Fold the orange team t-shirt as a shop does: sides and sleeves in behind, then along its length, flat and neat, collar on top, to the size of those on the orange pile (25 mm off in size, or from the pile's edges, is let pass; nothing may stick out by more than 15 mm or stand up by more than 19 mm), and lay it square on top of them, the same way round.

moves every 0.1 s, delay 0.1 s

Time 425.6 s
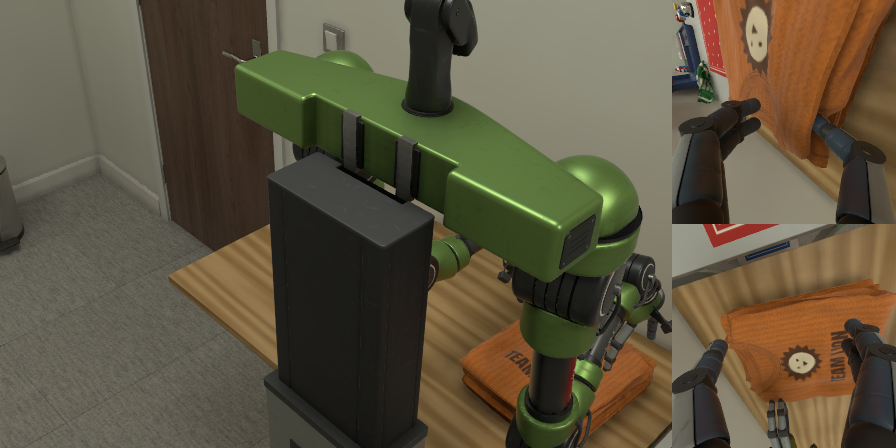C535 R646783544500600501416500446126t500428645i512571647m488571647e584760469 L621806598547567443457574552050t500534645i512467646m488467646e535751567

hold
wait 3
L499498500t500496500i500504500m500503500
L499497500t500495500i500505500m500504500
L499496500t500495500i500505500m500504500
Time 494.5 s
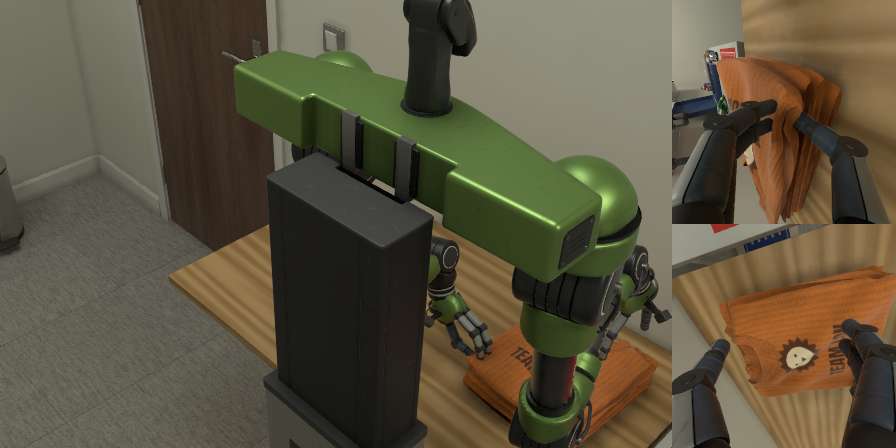C535 R644782550500600501416500446120t500431646i512568647m488568647e585760473 L577811569552557437464582544016t500517645i512485647m488483647e495761534

L499503501t500495500i500506500m500506500
L498504501t500495500i500506500m500506500
Lt500494500i500507499m500507499
L499503500t500500499i500504499m500508499
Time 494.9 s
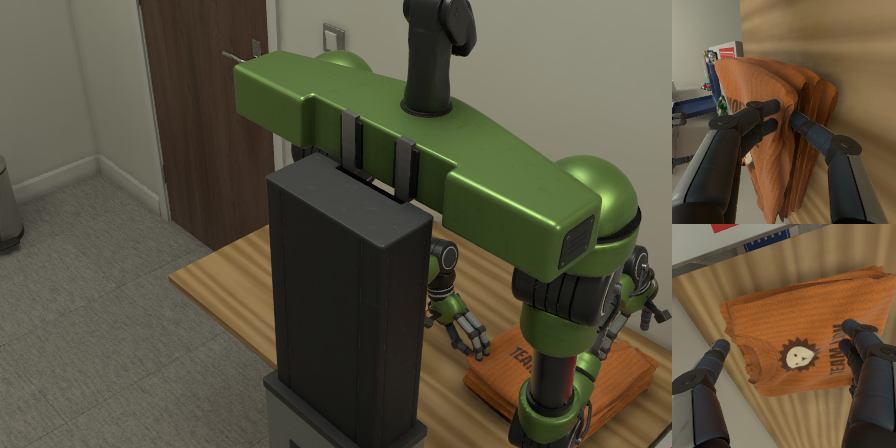C535 R644782549500600501416500446120t500431646i512568647m488568647e585760473 L577812569552557437464582544007t500512646i512488648m488488648e495761534

L499502500t500500499i500504498m500508498
Lt500494498i500508497m500506497
Lt500488496i500512496m500508496
Lt500484493i500515494m500512494
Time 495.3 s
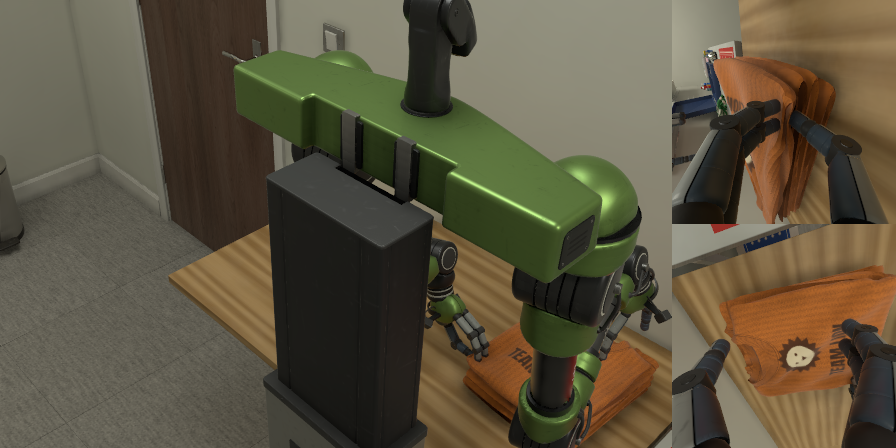C535 R644782549500600501416500446120t500431646i512568647m488568647e585760473 L577812570552557437464582544007t500513646i512489648m488490648e495761534

Lt500484493
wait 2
L499500498
L498500496
L497500495
L496500494
L496500493
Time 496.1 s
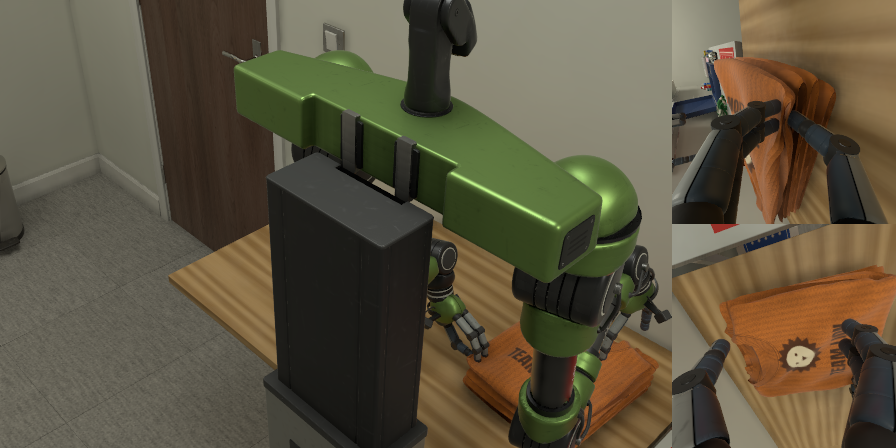C535 R644782550500600501416500446120t500431646i512568647m488568647e585760473 L576812569552557437464582544004t500511646i512490648m488490648e495761533

L496500492
L497500493
L497500493
hold
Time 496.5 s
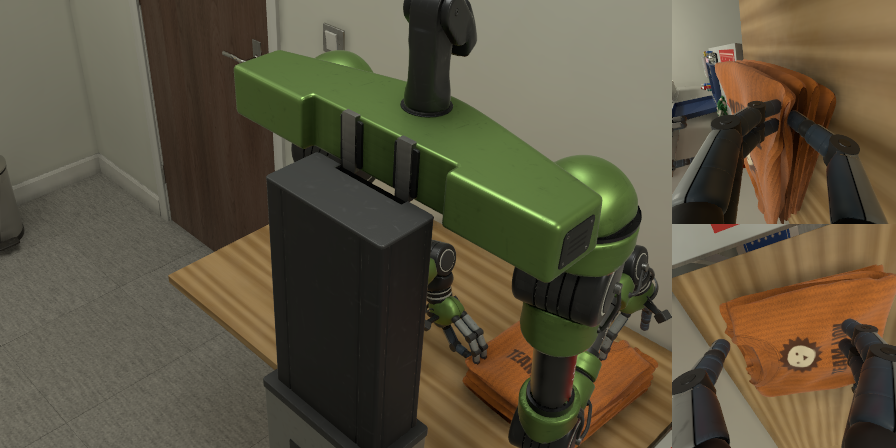C535 R644782550500600501416500446120t500431646i512568647m488568647e585760473 L575812568552557437464582544004t500511646i512490648m488490648e494761532

hold
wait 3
L498500499
hold
L497501500
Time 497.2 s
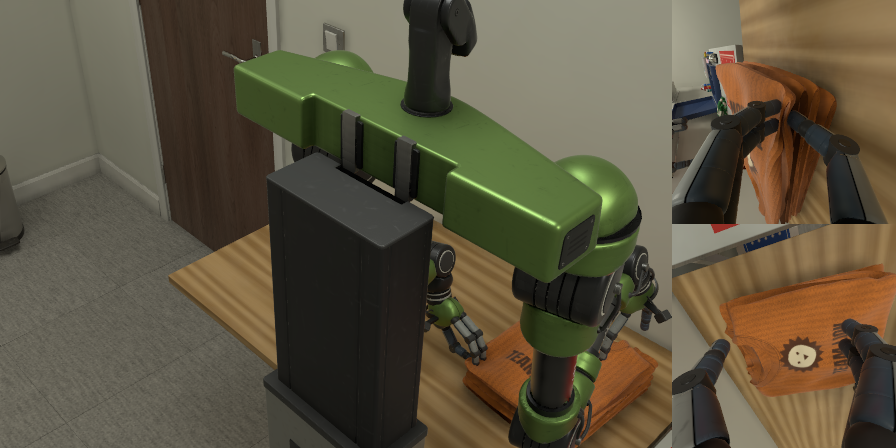C535 R644782550500600501416500446120t500431646i512568647m488568647e585760473 L575812567552557437464582544004t500511646i512490648m488490648e493760532

L497501501
hold
hold
hold
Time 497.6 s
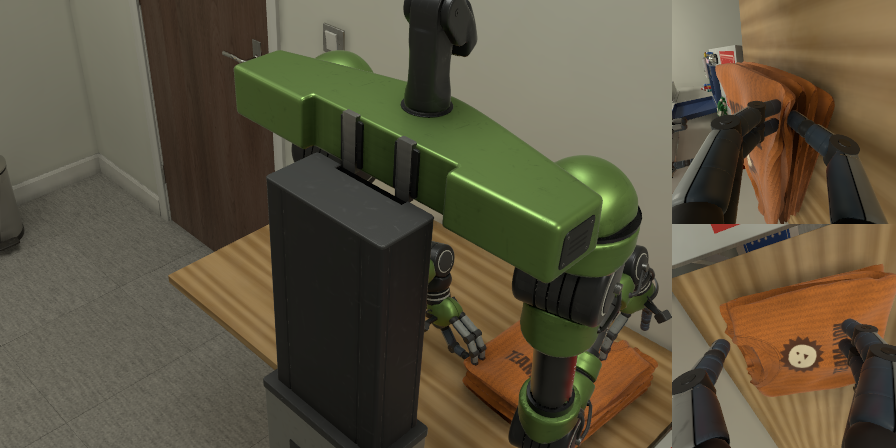C535 R644782549500600501416500446120t500431646i512568647m488568647e585760473 L574812567552557437464582544004t500511646i512490648m488489648e493760531

L499499499t500486494
L500498498t500494496i500506496m500505497
L500497498t500509499i500491498m500491499
L501496497t500519500i500481499m500481499
L501495497t500521501i500480500m500480500
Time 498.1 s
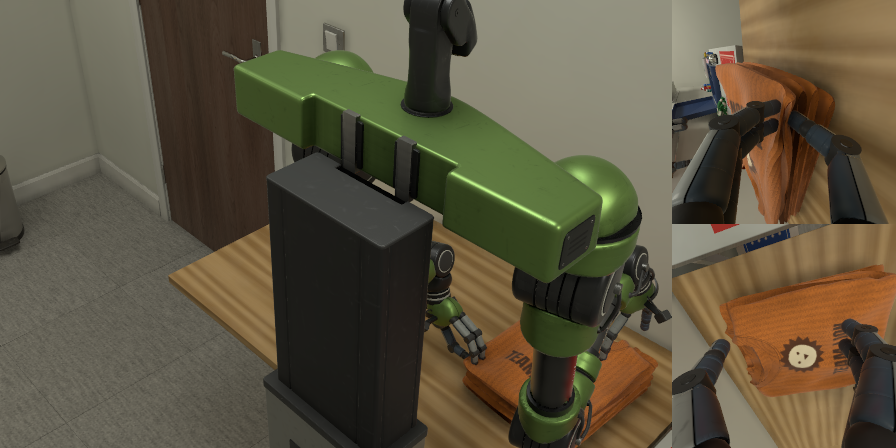C535 R644782550500600501416500446120t500431646i512568647m488568647e585760473 L574812567552557437463582544008t500513645i512488647m488488647e493760531

L502495497t500519500m500487500
L502496497t500510500i500495500m500495500
L502496498t500501500
L501496498t500497500
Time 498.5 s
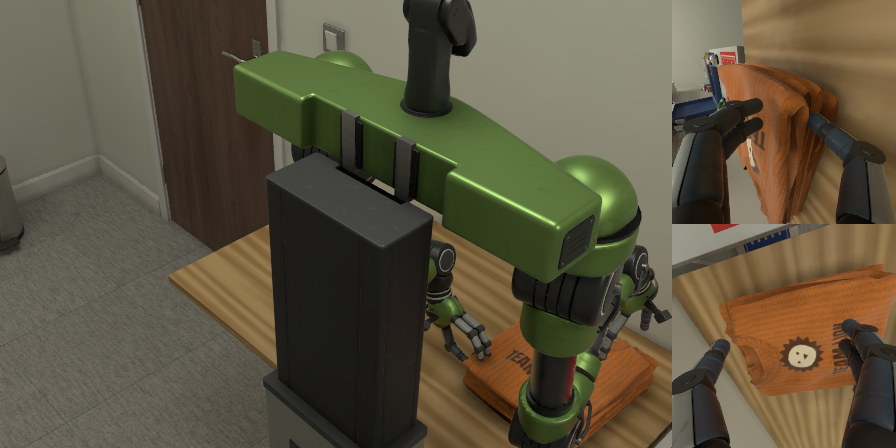C535 R644782550500600501416500446120t500431646i512568647m488568647e585760473 L575811566552558437463582545049t500535645i512469647m488470647e493760531

L501496498
L501495497
L501495497
L501496497
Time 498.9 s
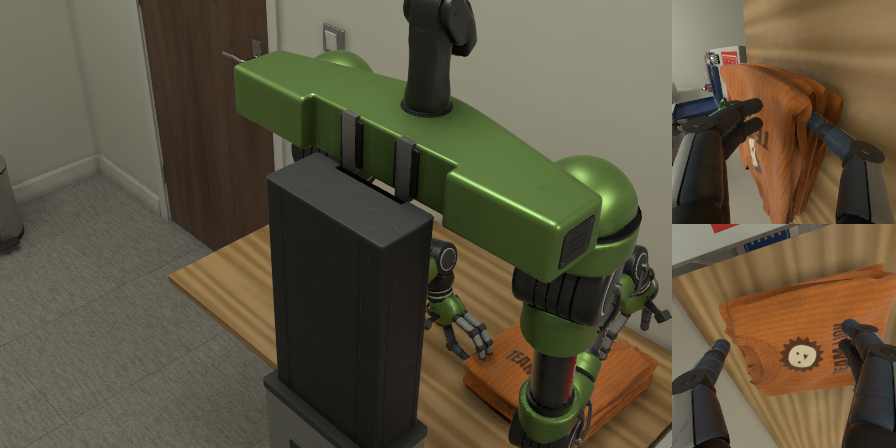C535 R644782550500600501416500446120t500431646i512568647m488568647e585760473 L576809566552558437464582545046t500532645i512469647m488470647e493760531

L501496498
L499498500
L495499504
L492502508
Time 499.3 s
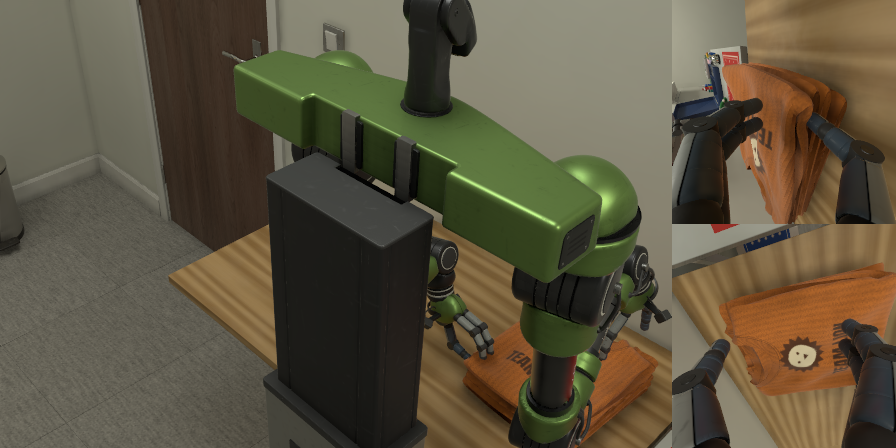C535 R644782550500600501416500446120t500431646i512568647m488568647e585760473 L576808565552558437463582545046t500532645i512469647m488470647e492760531

L489503510
L487503512
L486501514
L487497513501500501500
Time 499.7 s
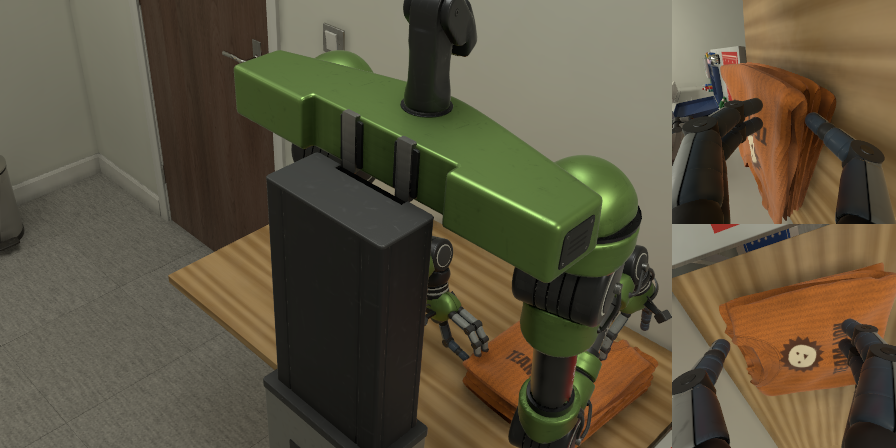C535 R644782550500600501416500446120t500431646i512568647m488568647e585760473 L573809568552557437464582544046t500532645i512469647m488470647e493760531

L490494510502500501500
L494491506503500502500
L497490504504500503500
L500488503504500504500
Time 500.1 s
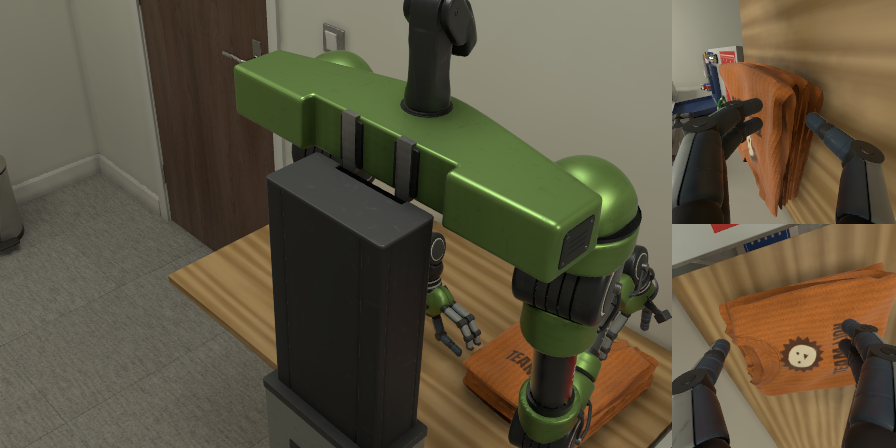C535 R644782550500600501416500446120t500431646i512568647m488568647e585760473 L570808572552559438463581546046t500532645i512469647m488470647e494760531

L502486502504500504500
L503485502504500503500
L503485502504500503500
L502486502
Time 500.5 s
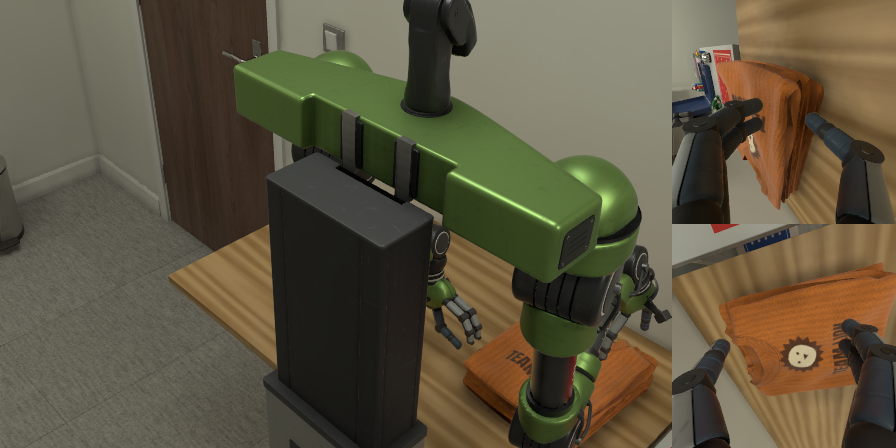C535 R644782549500600501416500446120t500431646i512568647m488568647e585760473 L570805573549563440460577549046t500532645i512469647m488470647e494761532

L502488502503500502500
L502491501
L501495500501500501500
hold
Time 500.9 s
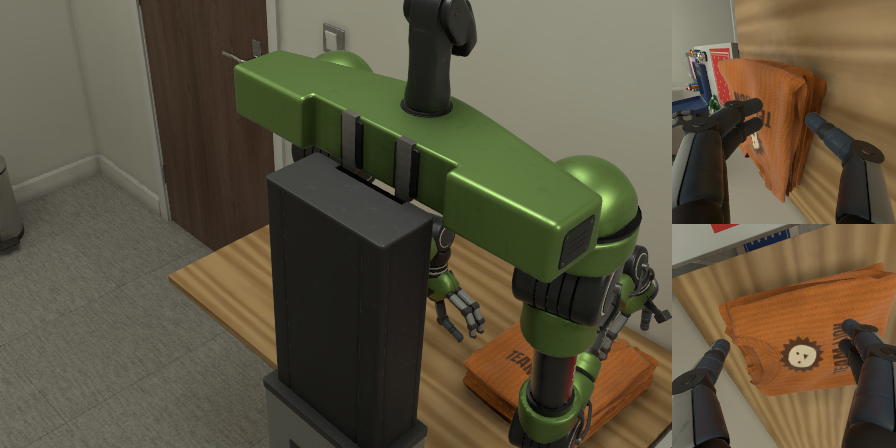C535 R644782550500600501416500446120t500431646i512568647m488568647e585760473 L571800574548567443458574552046t500532645i512469647m488470647e495761533

hold
hold
R499500499 L501497500502502501500t500508500i500492500m500491500
R499500498 L504494501503504501500t500517500i500483500m500483500
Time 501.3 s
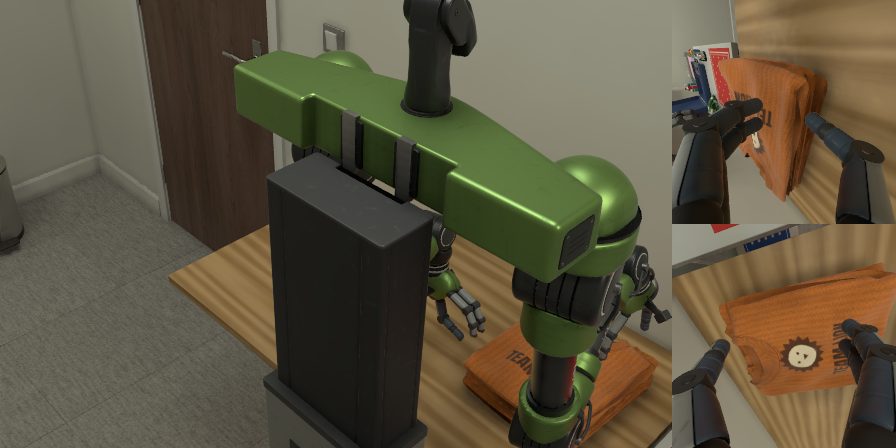C535 R644782550500600501416500446120t500431646i512568647m488568647e585760473 L571800574547567443457574552046t500532645i512469647m488469647e495761533

R498500497 L506491502505507502500t500524500i500476500m500476500
R498499497 L507490502506508503500t500526500i500474499m500474499
R497499497 L508489502507509503500t500520500i500478499m500479499
R497499497 L508488503507510503500t500513499m500486499
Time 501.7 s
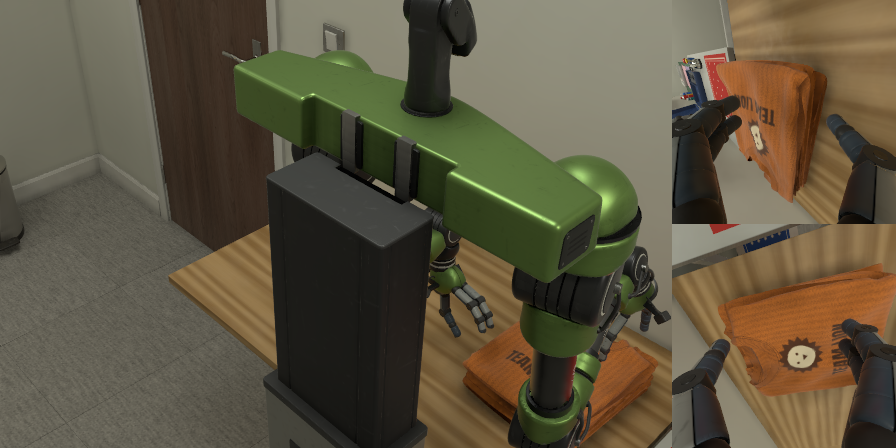C535 R644782549500600501416500446120t500431646i512568647m488568647e585760473 L573797575541571443460570559101t500560646i512442647m488442647e497761535

R496499497 L509488503508510503500t500506500
R496499497 L510487504508511504500
R496500496 L511486503509512504500
R497500496 L512486504509512504500
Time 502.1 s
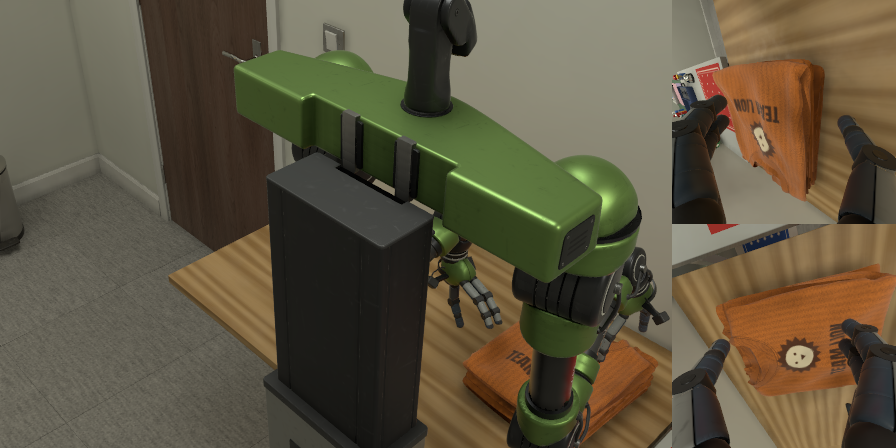C535 R643782548500600501416500446120t500431646i512568647m488568647e584760472 L575794576533577445464564568120t500569646i512433647m488432646e500761539

R497500496 L512486504510513504500
R496499496 L513487504511513505500
R496499496 L513487504511514505500
R495499496 L514488504511514505500
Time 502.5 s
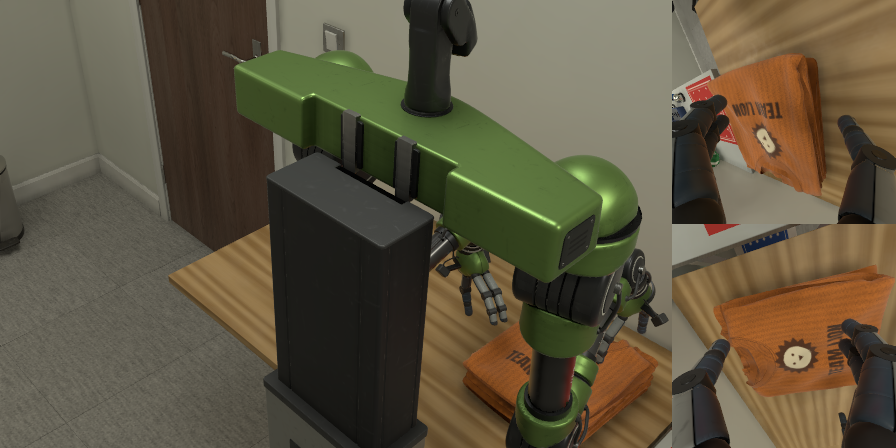C535 R642782547500600501416500446120t500431646i512568647m488568647e584760471 L579790578520585451472553580120t500569646i512432647m488432646e506761543

R496499496 L514489505511515505500
R496499496 L515490505511515505500
R496500495 L515491505511517503500
R495500495 L515492504511518501500
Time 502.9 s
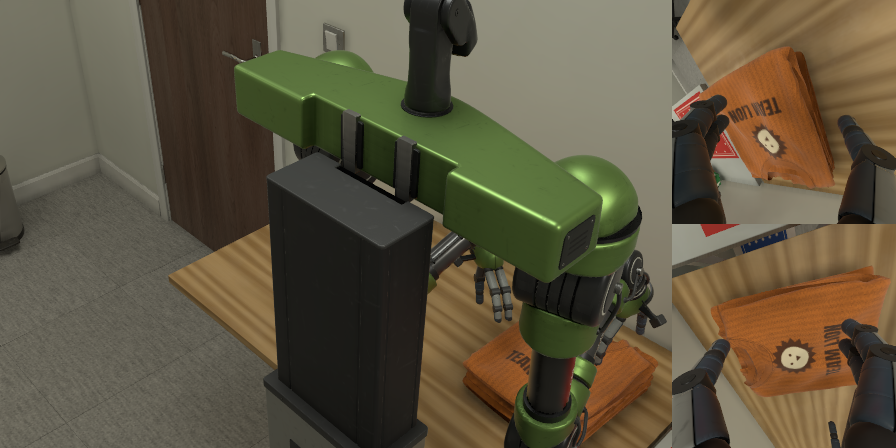C535 R641782546500600501416500446120t500431646i512568647m488568647e583760470 L584786580508591460484541590120t500569646i512432647m488432646e512760546

R495500495 L514493504511519499500
R495499496 L514494504510519498500
R495499496 L514495505510519498500
R496499496 L514495505510519497500
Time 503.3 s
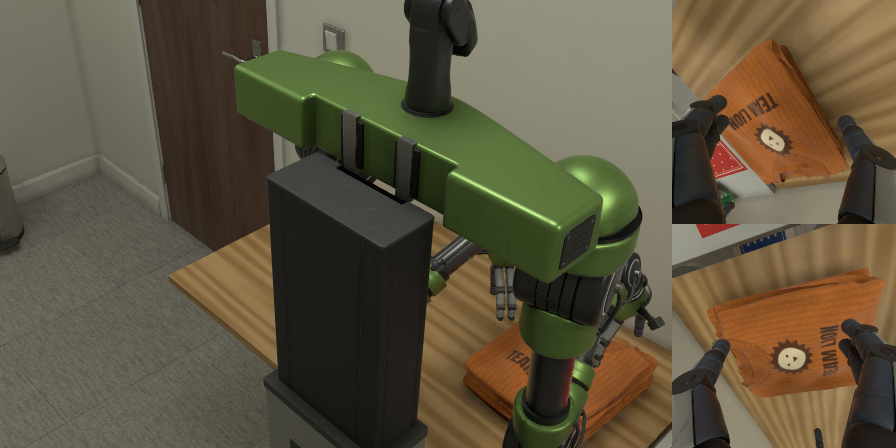C535 R639782545500600501416500446120t500431646i512568647m488568647e582760468 L589785582501595470504530595120t500569646i512432647m488432646e516760547

R496499496 L514495505510519497500
R496499496 L514495505509518497500
R496500496 L513495504509518497500
R496500496 L513496504509517498500
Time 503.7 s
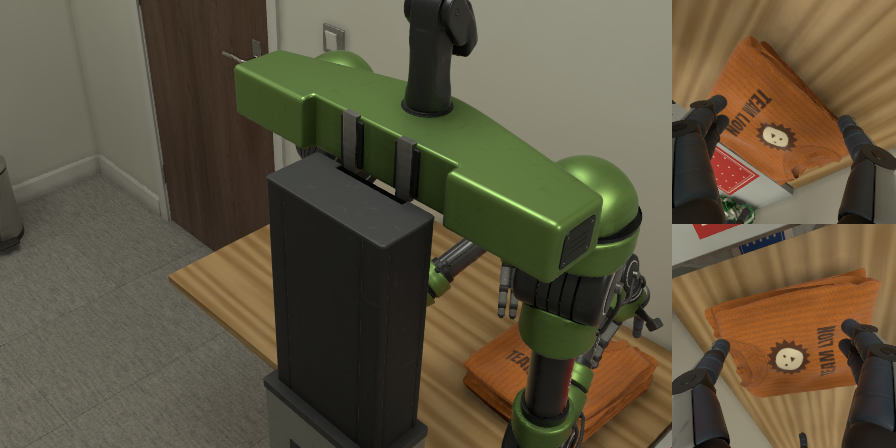C535 R638782544500600501416500446120t500431646i512568647m488568647e581761467 L593783584499598480525520595120t500569646i512432647m488432646e517760547

R496500496 L512497504508517498500
R496499497 L511497504508516498500
R496499497 L511498503507515498500
R496499497 L510498503507514498500
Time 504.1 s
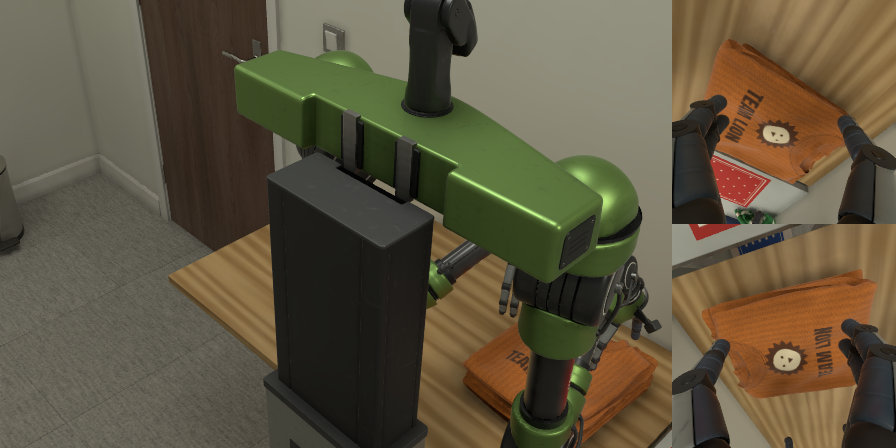C535 R637782543500600501416500446120t500431646i512568647m488568647e580761466 L597782585498599488541512591120t500569646i512432647m488432646e518759547

L509499503506513498500
R497499497 L508499503506512498500
L508499502505510498500
R497500498 L507499502505509498500
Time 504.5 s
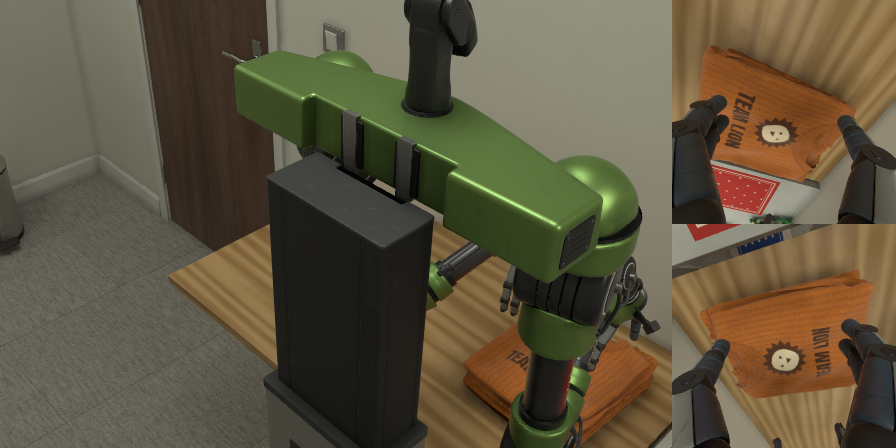C535 R636782542500600501416500446120t500431646i512568647m488568647e580761465 L601782587498600497555504583120t500569646i512432647m488432646e518759546

hold
hold
L500499500
R499499499
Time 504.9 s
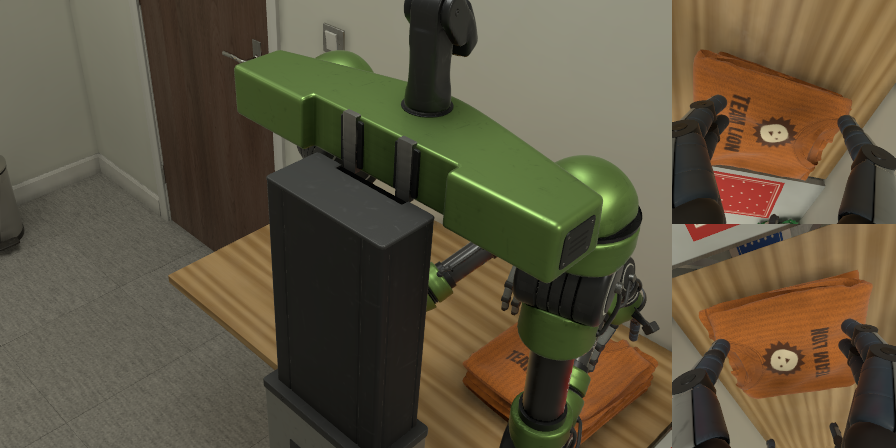C535 R636782542500600501416500446120t500431646i512568647m488568647e579761465 L602782587500600500561500580120t500569646i512432647m488432646e517760546

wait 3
R496500496 L496500495
R491500493 L492500491
R486500490 L487500486
R483500487 L484500483
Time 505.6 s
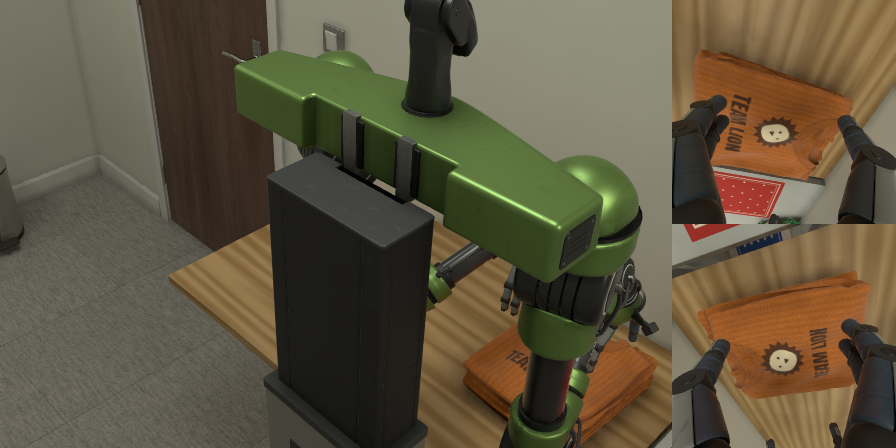C535 R635782541500600501416500446120t500431646i512568647m488568647e579761464 L602782587500600500561500580120t500569646i512432647m488432646e516760545

R482501486 L483501481
R481501485 L483501481
R483501487 L484501482
R486501489 L486501485
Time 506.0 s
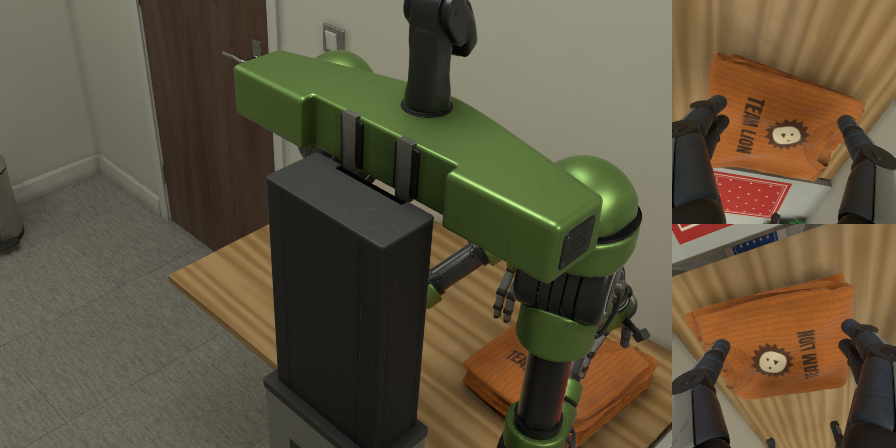C535 R630782537500600501416500446120t500431646i512568647m488568647e575761458 L597782581500600500561500580120t500569646i512432647m488432646e510761543

R490500492 L490500490
hold
L498500498500501500500
hold
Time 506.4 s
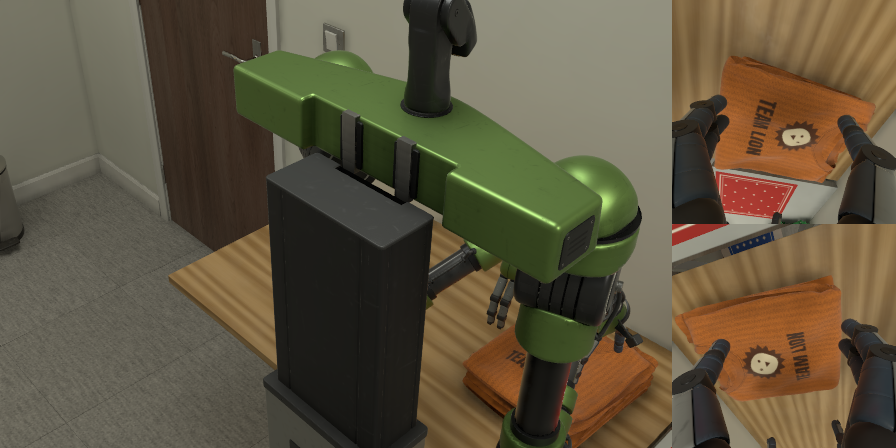C535 R626783534500600501416500446120t500431646i512568647m488568647e574761454 L593783577500600500561500580120t500569646i512432647m488432646e506761542

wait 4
R499500500 L499499499
hold
R499500500
hold
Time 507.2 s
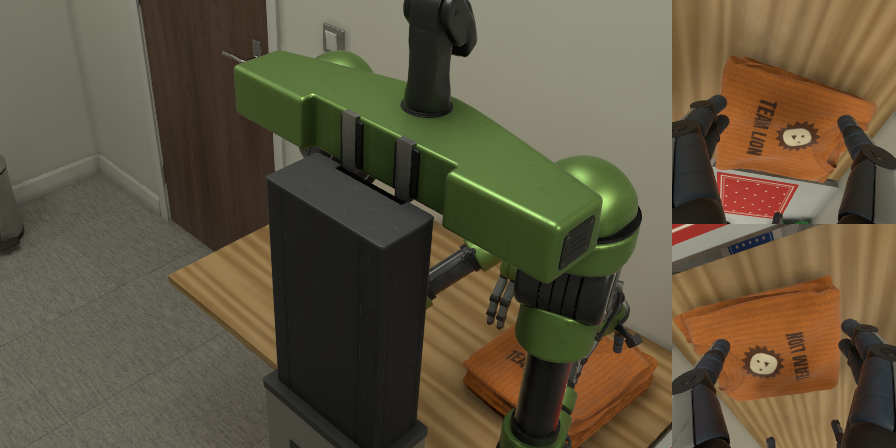C535 R626783534500600501416500446120t500431646i512568647m488568647e573761454 L593783577500600500561500579120t500569646i512432647m488432646e506761542

hold
R498501499t500508500i500492500m500492500 L500501498t500492500i500509500m500509500
R497503498t500512500i500488500m500488500 L501503497t500489500i500512500m500513500
R496505497t500511500i500488500m500489500 L502505496500501500500t500489499i500512500m500512500
R496506496500499500500t500511500i500488500m500489500 L502506495t500490499i500512500m500512500
R495506496t500511500i500488500m500489500 L503507494500502500500t500489500i500512500m500513500
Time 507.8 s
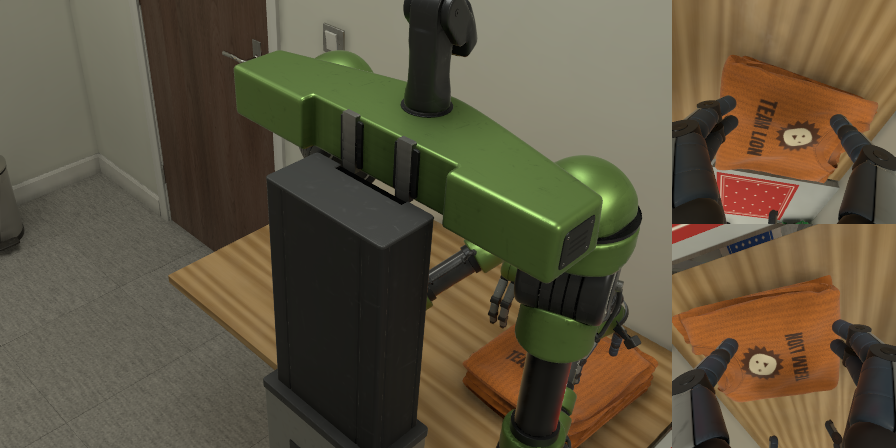C535 R625783534500600501416500446101t500440646i512559647m488559647e573761454 L594783577500600500561500579101t500560646i512442647m488442646e506761541

R495507496t500511500i500488500m500489500 L503508494500502500500t500488500i500512500m500513500
R494508496500499500500t500511500i500488500m500489500 L504509494500502500500t500488500i500512500m500512500
R494509495t500511500i500488500m500488500 L504510493500502500500t500488500i500510500m500505500
R494509495500499500500t500511500i500488500m500488500 L505510493500502500500t500495500i500505500m500505500
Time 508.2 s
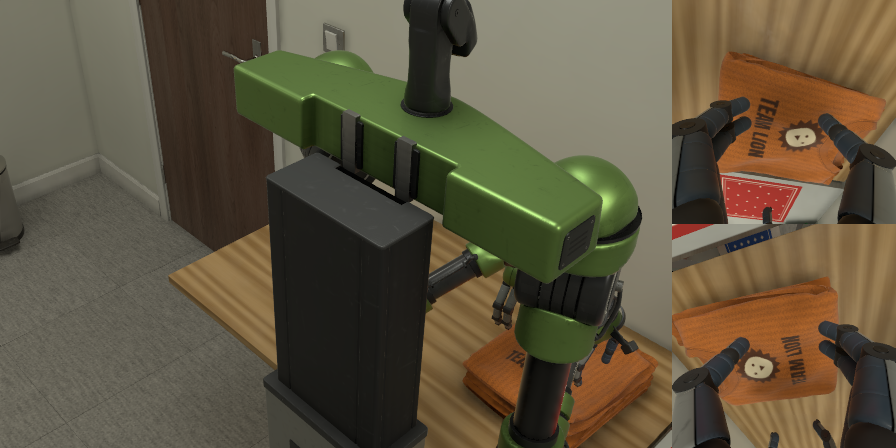C535 R624786533500600501417500445072t500455646i512543647m488544647e572761451 L595786575500600500563500578070t500545645i512458647m488458646e506761541

R494510495500499500500t500512500i500488500m500488500 L505510492500503499500t500495500i500503500m500504500
R494510495t500512500i500488500m500488500 L505511492500503499500i500503500m500504500
R493510495500498500500t500502500i500499500m500499500 L505511492500503500500t500498500i500502500
R493510494t500507498i500495499m500494499 L505512492500503500500t500495500i500504500m500504500
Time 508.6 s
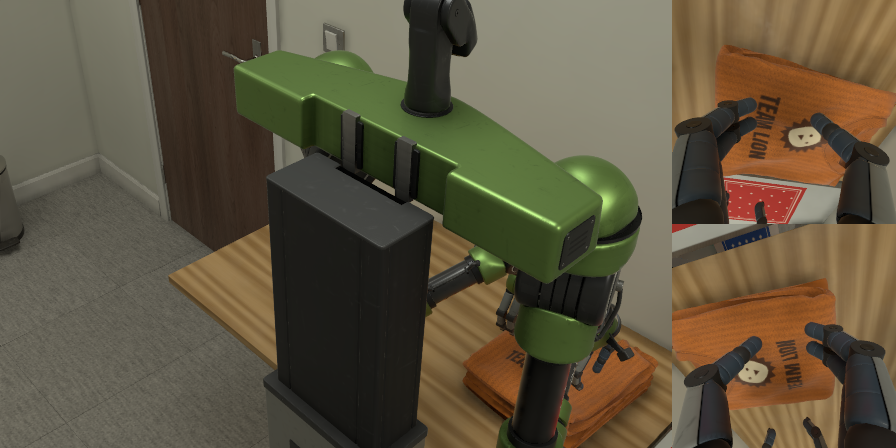C535 R622789532500600500417500444047t500467646i512530647m488532647e570760448 L597789573500600500565500576058t500538646i512463647m488463646e505761541

R493510494t500505500i500496500m500496500 L505511492t500499500i500500499m500501500
R494511495500499500500t500505500m500495500 L505511492500502500500t500501500i500499500
R494511495500499500500t500503499i500497499m500497499 L505511492500502500500m500499500
R494510495t500511497i500491498m500491498 L505510492500503500500
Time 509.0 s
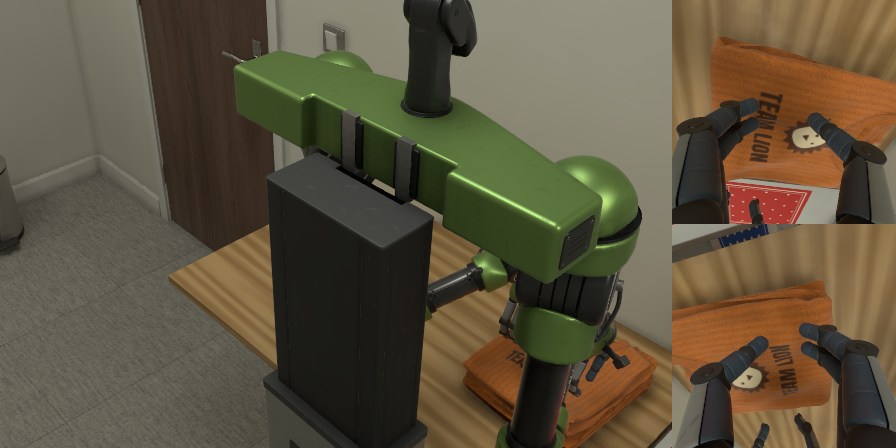C535 R620793530500600500418500443033t500475645i512524647m488525647e569760445 L599794570500600500567500574053t500535646i512465646m488466646e505761541

R494509495500499500500t500500501i500500501m500499500 L505510493
R494509495500499500500t500498501i500502501 L504509493500502499500
R494508495500498500500 L504509494500502499500
R495507496t500498500 L503509494500502500500
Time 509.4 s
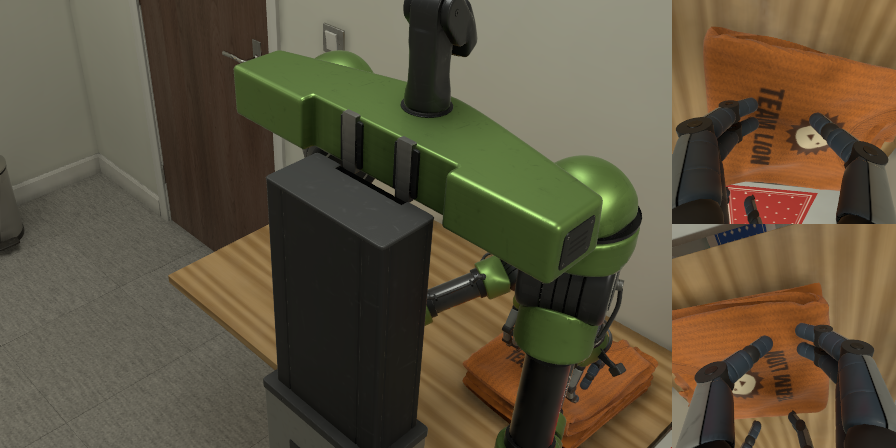C535 R619796528499600500419500442026t500478645i512521647m488522646e568759442 L600797568500600500569500572055t500537646i512464647m488465646e506761541

R495507496 L503508494500502500500
R496506497 L503506495
R496506497 L503506495
R497507498 L501506497500501500500
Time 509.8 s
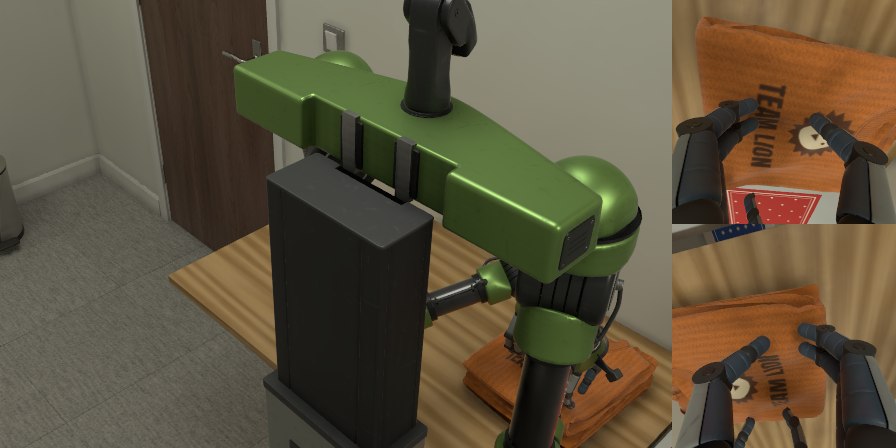C535 R617799527499600500420500441030t500476645i512523647m488523646e567759440 L602800566500600500571500571055t500537646i512464647m488465646e506761541

R498509498 L500508498
R498511499 L499510499
R499513499 L499512499
R499515500 L499514500
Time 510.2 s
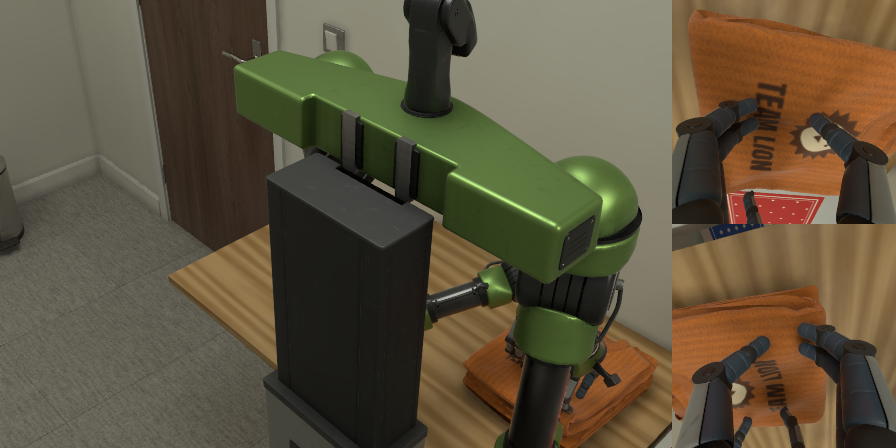C535 R617801527499600500420500441030t500476645i512523647m488523646e567759439 L602802566499600500571500570055t500537646i512464647m488465646e506761541

R499517499 L499515500
R499517500 L499515500
R499516499 L499514499
R499514500 L499512499
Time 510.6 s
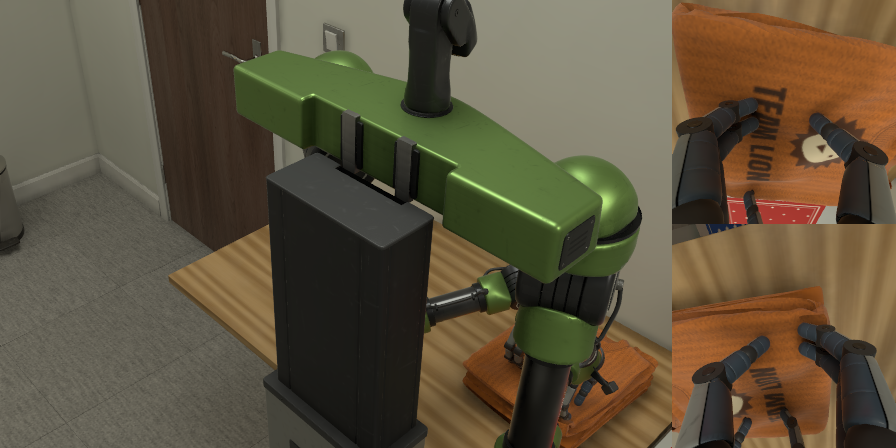C535 R617807527499600500419499441030t500476645i512523647m488523646e566758439 L602807566499600500571500570055t500537646i512464647m488465646e505761541

R499512499 L499511499
R499508500
Lm500499500
R499503499
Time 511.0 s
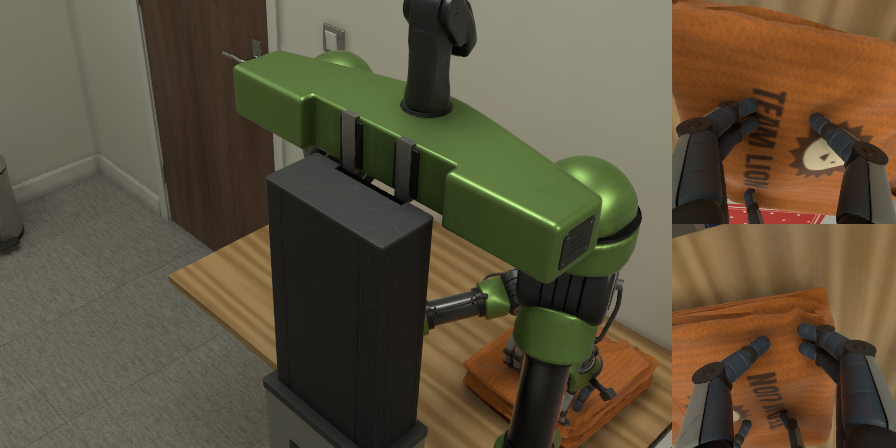C535 R617810527500600500420500441029t500476645i512522646m488523646e566758438 L602810566500600500571500570055t500536645i512464647m488465646e505761541

L499503500
Rt500499501i500502501
hold
Lm500499501
R499502500m500500501
R499497500 L499498500
R499491500 L498492500
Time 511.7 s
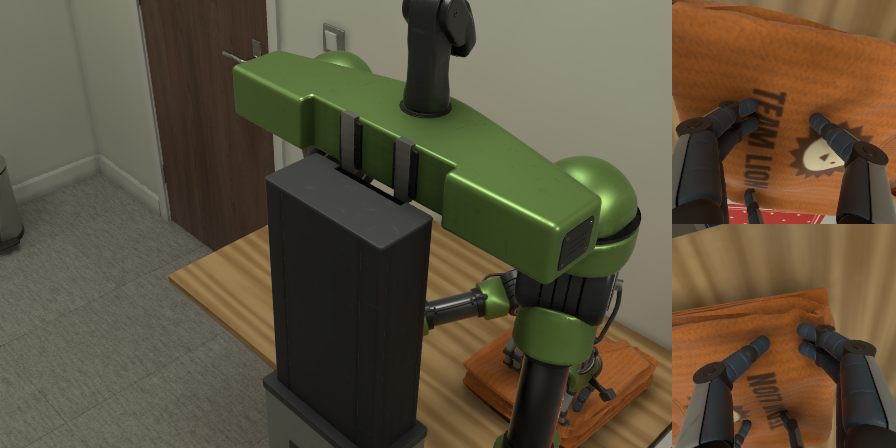C535 R617811527500600500420500441029t500476646i512522646m488523646e566758438 L602810566500600501571500570055t500536645i512464647m488465647e505761541

R499485500i500503501 L498485500
R499480501 L497481501
R499480502i500501500 L495481501
R499483503i500499500 L493485502
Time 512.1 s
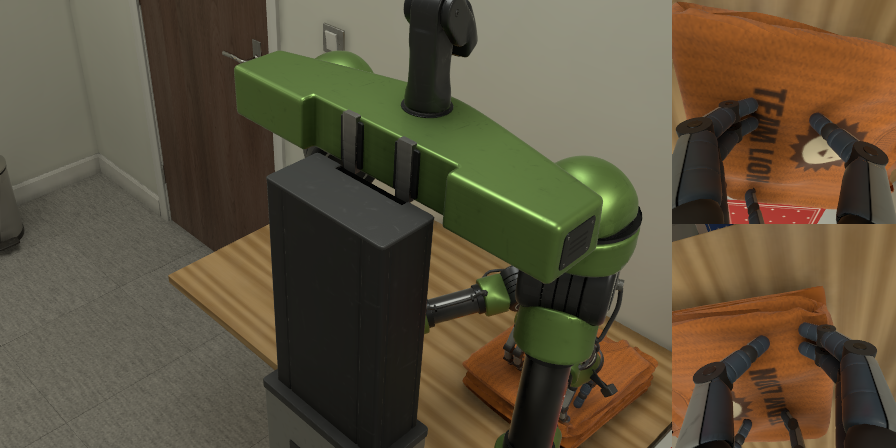C535 R617808527499600500420500441031t500476646i512524647m488523647e566759439 L602808566499600500571500570056t500537645i512464647m488464647e505761541

R499489509m500500499 L486490504m500500499
R499494515 L480494507
R499497524 L473496510
R499498530 L468497512
